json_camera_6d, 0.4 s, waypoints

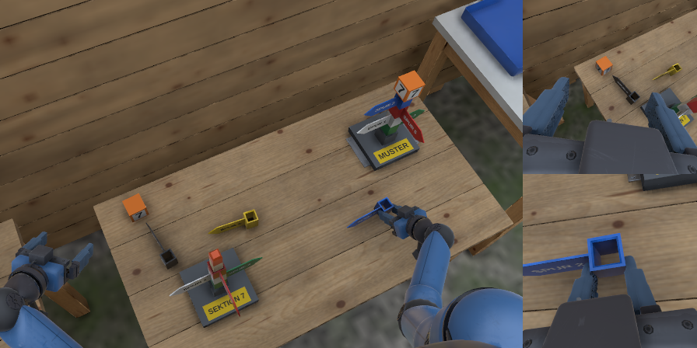R 380 115 1574, -38 -23 90, 87 -43 25, 35. L -418 153 1121, 15 -37 91, 97 22 -7, 94. Base. Camera 1504, 4 -45 -89
{"right": {"position": [0.380, 0.115, 1.574], "rotation": [-0.328, -0.871, -0.367, 0.865, -0.433, 0.253], "gripper": 0.035}, "left": {"position": [-0.418, 0.153, 1.121], "rotation": [0.178, -0.900, -0.398, 0.972, 0.224, -0.073], "gripper": 0.094}, "base": [0.000, 0.000, 0.000]}

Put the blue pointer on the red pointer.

{"right": {"position": [0.277, 0.099, 1.448], "rotation": [-0.308, -0.881, -0.358, 0.875, -0.410, 0.257], "gripper": 0.000}, "left": {"position": [-0.418, 0.154, 1.121], "rotation": [0.177, -0.900, -0.399, 0.972, 0.224, -0.073], "gripper": 0.094}, "base": [0.000, 0.000, 0.000]}
